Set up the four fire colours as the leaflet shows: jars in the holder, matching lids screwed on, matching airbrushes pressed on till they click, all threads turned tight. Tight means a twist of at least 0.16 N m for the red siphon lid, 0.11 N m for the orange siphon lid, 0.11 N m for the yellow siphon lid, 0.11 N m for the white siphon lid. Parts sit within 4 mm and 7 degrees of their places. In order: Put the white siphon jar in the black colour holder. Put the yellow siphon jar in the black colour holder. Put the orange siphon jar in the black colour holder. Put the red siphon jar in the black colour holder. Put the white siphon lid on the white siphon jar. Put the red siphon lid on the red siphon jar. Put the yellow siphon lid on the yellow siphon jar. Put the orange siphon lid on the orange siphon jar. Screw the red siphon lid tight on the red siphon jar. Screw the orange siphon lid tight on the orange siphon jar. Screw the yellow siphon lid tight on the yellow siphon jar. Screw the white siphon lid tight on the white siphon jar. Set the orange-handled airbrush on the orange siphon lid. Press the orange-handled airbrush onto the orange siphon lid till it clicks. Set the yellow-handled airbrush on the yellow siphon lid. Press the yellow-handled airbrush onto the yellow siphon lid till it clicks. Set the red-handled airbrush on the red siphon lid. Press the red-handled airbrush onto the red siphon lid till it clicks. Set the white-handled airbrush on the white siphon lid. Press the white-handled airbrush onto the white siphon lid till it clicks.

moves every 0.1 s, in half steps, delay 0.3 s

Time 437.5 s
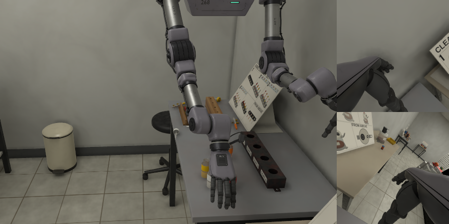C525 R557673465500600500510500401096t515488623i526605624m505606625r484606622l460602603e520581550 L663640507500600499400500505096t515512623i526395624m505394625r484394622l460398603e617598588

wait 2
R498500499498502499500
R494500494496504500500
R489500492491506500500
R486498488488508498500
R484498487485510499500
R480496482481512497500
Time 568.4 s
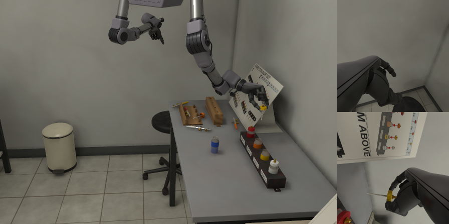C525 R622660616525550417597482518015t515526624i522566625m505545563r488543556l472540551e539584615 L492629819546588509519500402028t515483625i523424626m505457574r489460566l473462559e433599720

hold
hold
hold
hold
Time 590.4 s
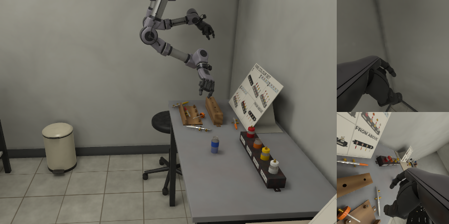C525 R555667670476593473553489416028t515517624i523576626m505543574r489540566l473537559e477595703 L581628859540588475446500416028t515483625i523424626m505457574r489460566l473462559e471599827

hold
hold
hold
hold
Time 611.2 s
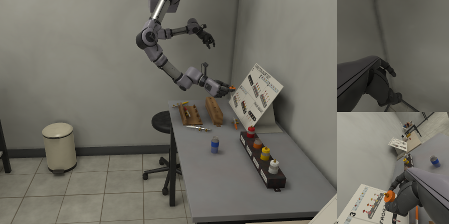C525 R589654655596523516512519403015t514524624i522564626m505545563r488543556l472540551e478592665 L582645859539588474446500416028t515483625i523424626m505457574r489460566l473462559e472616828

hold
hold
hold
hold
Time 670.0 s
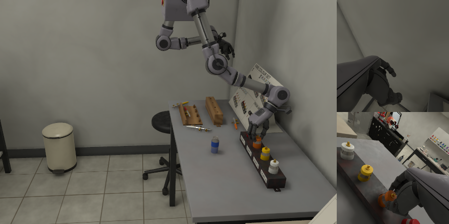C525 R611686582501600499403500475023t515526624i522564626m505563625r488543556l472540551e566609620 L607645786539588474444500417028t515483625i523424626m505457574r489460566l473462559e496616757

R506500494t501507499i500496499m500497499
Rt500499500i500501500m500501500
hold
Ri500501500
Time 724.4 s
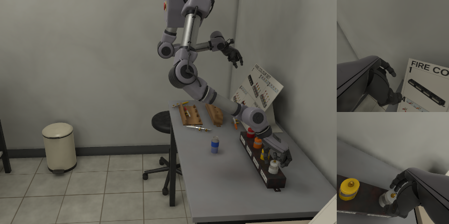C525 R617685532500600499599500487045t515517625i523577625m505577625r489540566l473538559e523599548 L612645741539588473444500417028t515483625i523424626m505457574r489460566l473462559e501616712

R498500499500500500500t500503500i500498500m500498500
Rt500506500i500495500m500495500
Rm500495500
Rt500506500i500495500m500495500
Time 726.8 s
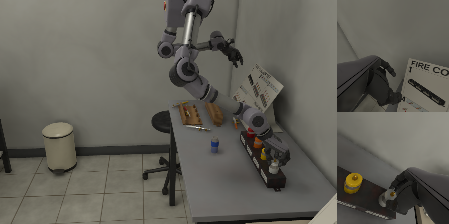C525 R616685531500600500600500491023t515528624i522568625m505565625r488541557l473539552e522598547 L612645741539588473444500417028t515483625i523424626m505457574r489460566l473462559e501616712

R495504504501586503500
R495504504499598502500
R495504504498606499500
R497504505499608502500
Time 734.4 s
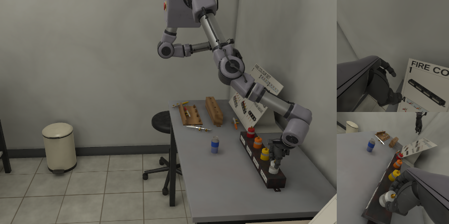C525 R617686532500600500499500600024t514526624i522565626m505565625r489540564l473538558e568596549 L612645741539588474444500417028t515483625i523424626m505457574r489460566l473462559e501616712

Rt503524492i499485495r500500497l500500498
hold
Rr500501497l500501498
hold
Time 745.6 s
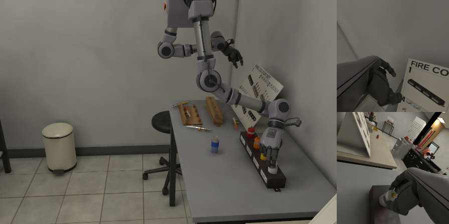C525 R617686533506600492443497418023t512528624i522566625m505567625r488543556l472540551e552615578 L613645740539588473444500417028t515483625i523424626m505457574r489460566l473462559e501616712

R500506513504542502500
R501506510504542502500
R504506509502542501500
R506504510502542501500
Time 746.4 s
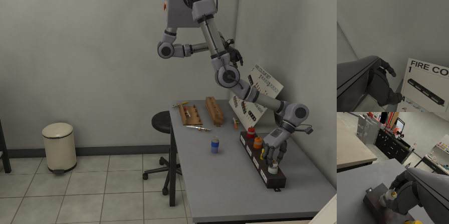C525 R617686533500600491408497461023t516530624i522568625m505567625r488543556l472540551e571610577 L612646740539588473444500417028t515483625i523424626m505457574r489460566l473462559e501616712

R502498488512500499500t501519494i499489497m500490497
Rt500504499i500499500m500499500
Rt500501500i500501500m500501500
R500500500t500501500i500502500m500502500
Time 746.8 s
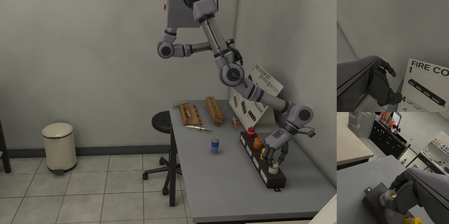C525 R618686532500600499407500464023t517528624i522567625m505566625r488543556l472540551e573608574 L612645741539588473444500417028t515483625i523424626m505457574r489460566l473462559e501616712

Rt500501500
Rt500500499i500501500m500501500
Rt500497499i500504500m500504500
Rt499491499i501509500m500509500r500499504l500498503
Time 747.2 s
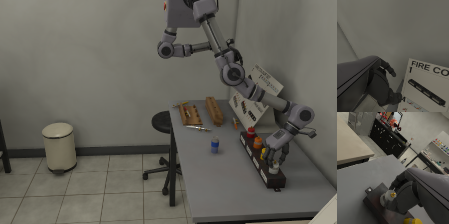C525 R618686531500600500407500464027t517526625i522569625m505568625r488543556l472540551e574607574 L612645741539588474444500417028t515483625i523424626m505457574r489460566l473462559e501616712

Rt498490500m500509500r500499505l500499504
Rt498494500i500504500m500505500r500499505l500499504
Ri500499500m500501500r500499505l500499505
Rm500499500r500499505
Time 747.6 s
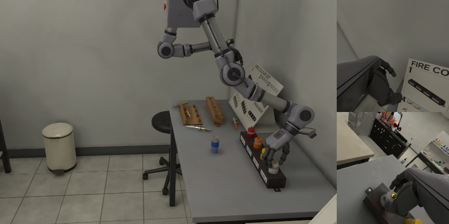C525 R618686531500600500407500464042t516519624i523577625m505576625r488542559l473539553e573607574 L612645741539588474444500417028t515483625i523424626m505457574r489460566l473462559e501616712

Rr500499504l500499504
hold
hold
hold
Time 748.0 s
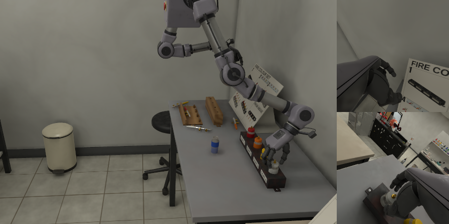C525 R618686531500600500407500464044t515517624i523576625m505577625r489540565l473538558e573607574 L612645741539588474444500417028t515483625i523424626m505457574r489460566l473462559e501616712

hold
hold
hold
hold
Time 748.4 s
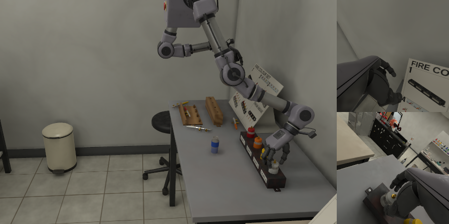C525 R618686531500600500407500464044t515517624i523576625m505577625r489540566l473538559e573607574 L612645741539588474444500417028t515483625i523424626m505457574r489460566l473462559e501616712

hold
hold
hold
hold
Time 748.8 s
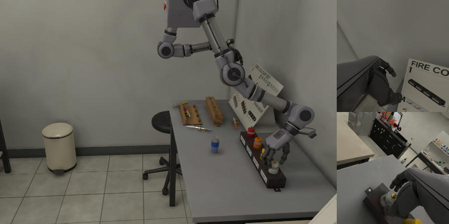C525 R618686531500600500407500464044t515517624i523576625m505577625r489540566l473538559e573607574 L612645741539588474444500417028t515483625i523424626m505457574r489460566l473462559e501616712

hold
hold
hold
hold
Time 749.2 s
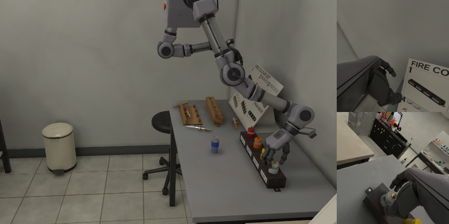C525 R618686531500600500407500464044t515517624i523576625m505577625r489540566l473538559e573607574 L612645741539588474444500417028t515483625i523424626m505457574r489460566l473462559e501616712

hold
hold
hold
hold
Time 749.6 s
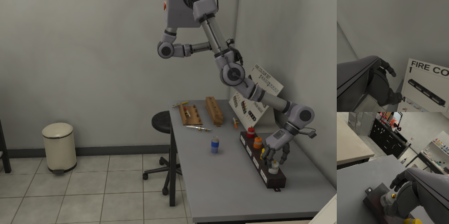C525 R618686531500600500407500464044t515517624i523576625m505577625r489540566l473538559e573607574 L612645741539588474444500417028t515483625i523424626m505457574r489460566l473462559e501616712

hold
hold
hold
hold
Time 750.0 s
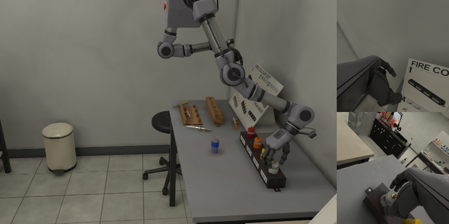C525 R618686531500600500407500464044t515517624i523576625m505577625r489540566l473538559e573607574 L612645741539588474444500417028t515483625i523424626m505457574r489460566l473462559e501616712

hold
hold
hold
hold
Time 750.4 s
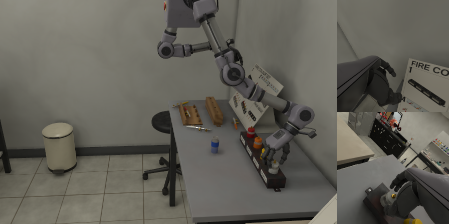C525 R618686531500600500407500464044t515517624i523576625m505577625r489540566l473538559e573607574 L612645741539588474444500417028t515483625i523424626m505457574r489460566l473462559e501616712

hold
hold
hold
hold
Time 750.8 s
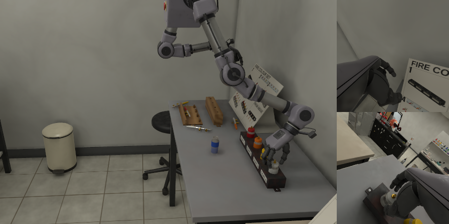C525 R618686531500600500407500464044t515517624i523576625m505577625r489540566l473538559e573607574 L612645741539588474444500417028t515483625i523424626m505457574r489460566l473462559e501616712

hold
hold
hold
hold
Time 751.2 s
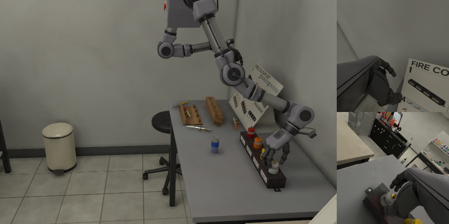C525 R618686531500600500407500464044t515517624i523576625m505577625r489540566l473538559e573607574 L612645741539588474444500417028t515483625i523424626m505457574r489460566l473462559e501616712

hold
hold
hold
hold
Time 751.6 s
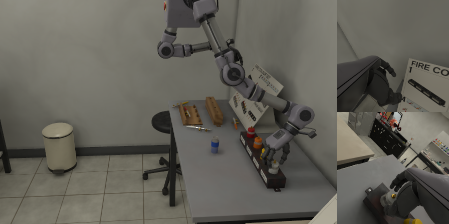C525 R618686531500600500407500464044t515517624i523576625m505577625r489540566l473538559e573607574 L612645741539588474444500417028t515483625i523424626m505457574r489460566l473462559e501616712

hold
hold
hold
R500482500500492500500
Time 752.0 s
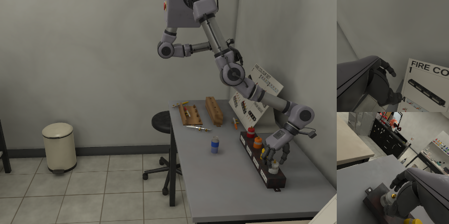C525 R618686531500600500407500464044t515517624i523576625m505577625r489540566l473538559e573607574 L612645741539588474444500417028t515483625i523424626m505457574r489460566l473462559e501616712

R500462500500482500500
R495448502500474500500
R492448507500468500500
R484468512501464498500
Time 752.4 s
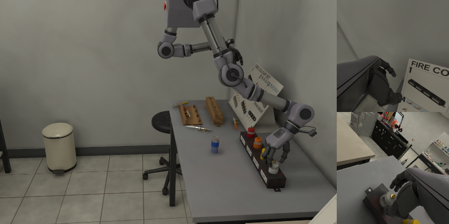C525 R618682531500600500409500459044t515517624i523576625m505577625r489540566l473538559e570609572 L612645741539588473444500417028t515483625i523424626m505457574r489460566l473462559e501616712

R478490520503462495500
R472500523503460495500
R472502526503460495500
R473502524503462495500
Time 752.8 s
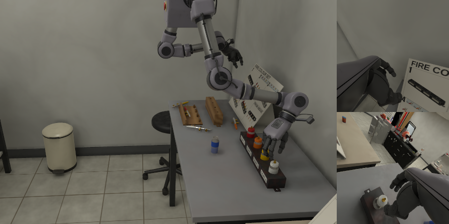C525 R615675534502600501422502437044t515517624i523576625m505577625r489540566l473538559e556612571 L612645741539588473444500417028t515483625i523424626m505457574r489460566l473462559e501616712

R473504524503462495500
R473504524503462495500
R476502523503464495500
R480502516502472496500
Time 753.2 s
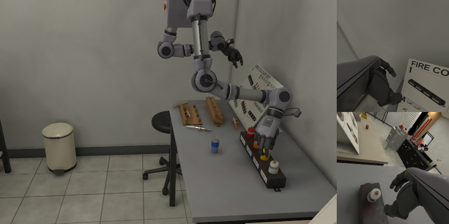C525 R609675539505600504443506418044t515517624i523576625m505577625r489540566l473538559e541614571 L612645741539588473444500417028t515483625i523424626m505457574r489460566l473462559e501616712

R487502511502480496500
R494500506
hold
hold
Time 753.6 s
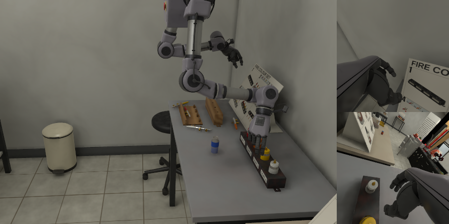C525 R605676543507600506462509408044t515517624i523576625m505577625r489540566l473538559e530614572 L612645741539588473444500417028t515483625i523424626m505457574r489460566l473462559e501616712

hold
hold
hold
hold
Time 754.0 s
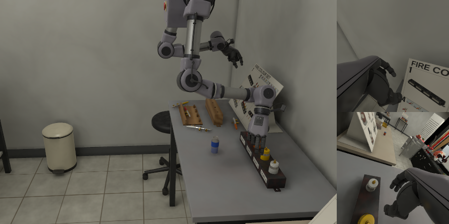C525 R605676543507599507463509407044t515517624i523576625m505577625r489540566l473538559e529614572 L612645741539588474444500417028t515483625i523424626m505457574r489460566l473462559e501616712

hold
hold
hold
hold
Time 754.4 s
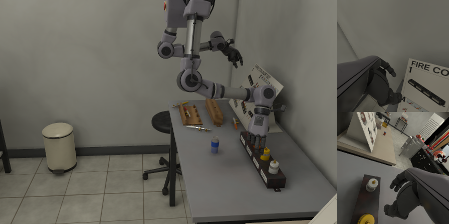C525 R605676543507599507463509407044t515517624i523576625m505577625r489540566l473538559e530614572 L612645741539588474444500417028t515483625i523424626m505457574r489460566l473462559e501616712

B498502503
B491508513
B482516526
B471523540
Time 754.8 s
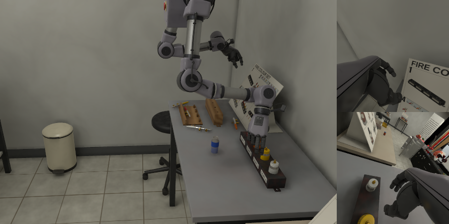C525 R605676544507599507464509407044t515517624i523576625m505577625r489540566l473538559e530614572 L612645741539588474444500417028t515483625i523424626m505457574r489460566l473462559e501616712

B463529552
B456534562
B451537568
B447539574
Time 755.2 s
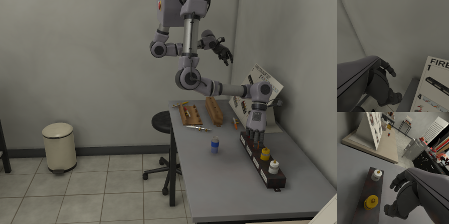C525 R605676560507600508474509404044t515517624i523576625m505577625r489540566l473538559e527614580 L591645757542588478453500412028t515483625i523424626m505457574r489460566l473462559e483616717

B447539573
B448539573
B452536567
B457533561
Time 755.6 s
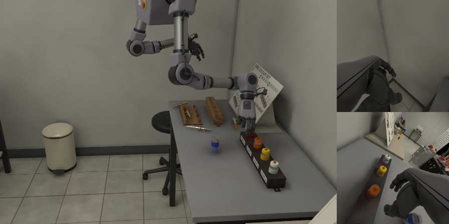C525 R600676593505600509494509401044t515517624i523576625m505577625r489540566l473538559e519614596 L545645782545588487472500404028t515483625i523424626m505457574r489460566l473462559e448616721

B465527549
B474520537
B484513524
B494505510
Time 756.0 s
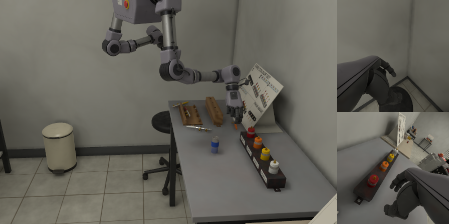C525 R589676619503600509512509401044t515517624i523576625m505577625r489540566l473538559e510614608 L501645796547588495490500401028t515483625i523424626m505457574r489460566l473462559e417616718

hold
hold
hold
hold
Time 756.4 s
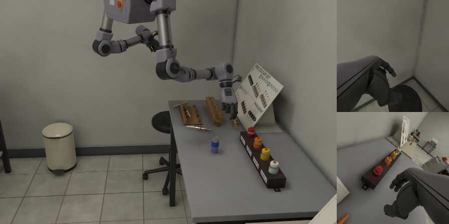C525 R587676625503600510516509402044t515517624i523576625m505577625r489540566l473538559e508614610 L491645798547588497494500400028t515483625i523424626m505457574r489460566l473462559e410616716

hold
hold
hold
hold
